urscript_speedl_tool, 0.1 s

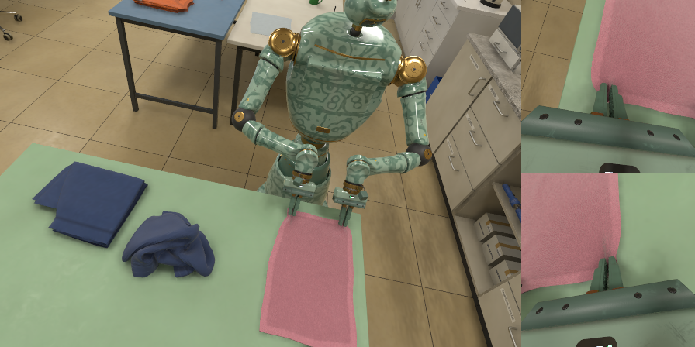R 250 938 675, -11 82 -57, -99 -2 17, 5. L 437 938 647, -8 82 -57, -99 2 17, 6. Base. Camera 1756, 10 74 67, 99 -14 0

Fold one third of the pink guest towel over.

speedl(in_tool([0.003, -0.008, 0.000, 0.00, 0.00, 0.00]), a=5) # right
rq_move(241) # right
speedl(in_tool([0.001, 0.013, 0.012, 0.01, 0.06, 0.00]), a=5) # left
rq_move(239) # left
set_base([0.000, 0.000, 0.00])
